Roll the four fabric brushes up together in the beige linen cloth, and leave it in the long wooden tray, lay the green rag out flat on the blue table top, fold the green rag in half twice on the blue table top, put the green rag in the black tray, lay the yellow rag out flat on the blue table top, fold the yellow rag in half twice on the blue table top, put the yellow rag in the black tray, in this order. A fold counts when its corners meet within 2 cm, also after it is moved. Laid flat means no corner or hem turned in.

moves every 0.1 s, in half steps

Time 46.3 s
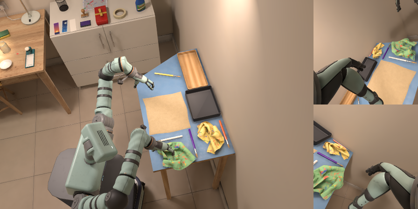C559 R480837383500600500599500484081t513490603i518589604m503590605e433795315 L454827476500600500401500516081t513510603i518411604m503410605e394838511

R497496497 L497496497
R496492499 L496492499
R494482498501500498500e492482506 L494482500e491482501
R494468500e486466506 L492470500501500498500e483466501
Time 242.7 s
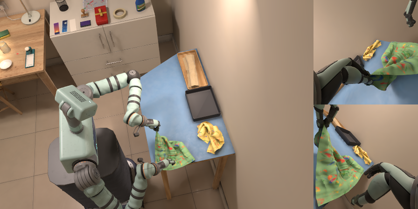C559 R480879378511598515588484544063t513501605i518577605m503577605e423883310 L468874433513599502403513482000t514466606i519455606m503461606e436837502

R464536501503478484500
R457534503503478482500
R452536506503476482500
R451536510505474483500
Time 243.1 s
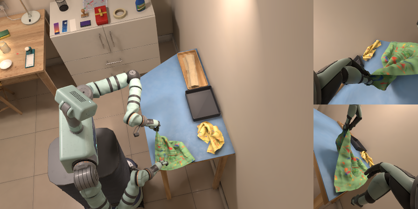C559 R472887379519596520578473556063t513501605i518577605m503577605e404891308 L468874433513599502403513482000t514466606i519455606m503461606e436837502

R452534512507476483500
R461536511507480485500e422512503
R472540508509486486500e429510505
R484540503510492487500e437504506
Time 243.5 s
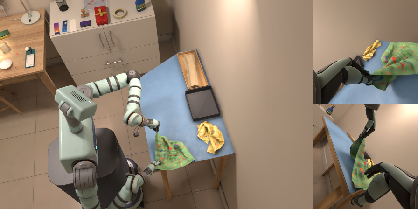C559 R463896381528591529563459566063t513501605i518577605m503577605e386893308 L468874433513599502403513482000t514466606i519455606m503461606e436837502

R493538502512496489500
R498532499509500492500
R498526499506500494500
R497512501506500495500
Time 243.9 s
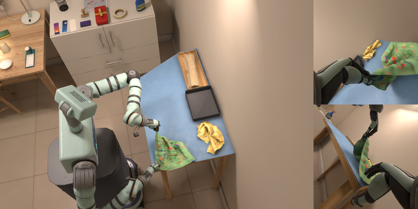C559 R463904381534587536559450564063t513501605i518577605m503577605e377893309 L468874433513599502403513482000t514466606i519455606m503461606e436837502

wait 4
R498498499
hold
R498496499
hold
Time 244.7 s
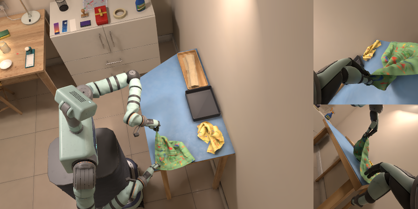C559 R463905381534586537559449563063t513501605i518577605m503577605e377893309 L468874433513599502403513482000t514466606i519455606m503461606e436837502

hold
R498502499 L496498499
R498506499 L495500496
R497506501 L495500494
R497506501 L494498494
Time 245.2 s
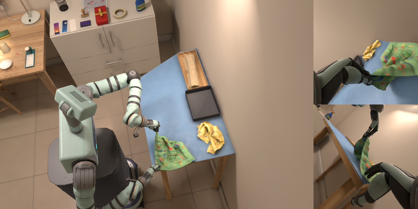C559 R463906381534586537559449563063t513501605i518577605m503577605e376893308 L468874432513599502403513482000t514466606i519455606m503461606e436837501

R494502498 L494500494
R491498495 L494500494
R489498495 L494500494
R488498492 L494500494
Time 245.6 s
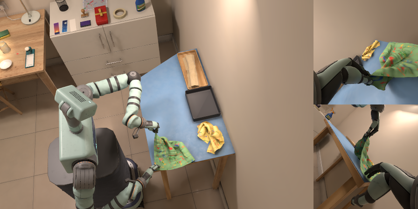C559 R462906380535586537558449563064t513501605i518578605m503578605e375892307 L467875430513599502403513482000t514466606i519455606m503461606e437837500

R486498491 L494500494
R484498491 L494498494
R484498491 L495498494
R486498491i499499501 L495498496
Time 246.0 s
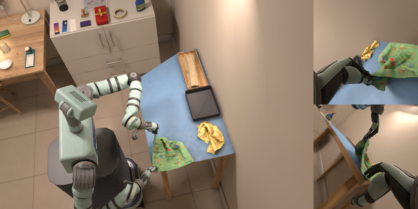C559 R458906378535586537559449563064t513501605i518578605m503578605e371890305 L466875429513599503403514482000t514466606i519455606m503461606e437837498

R486498491i499498501
R486498491m501498500 L497498501
R487498494
R491498495
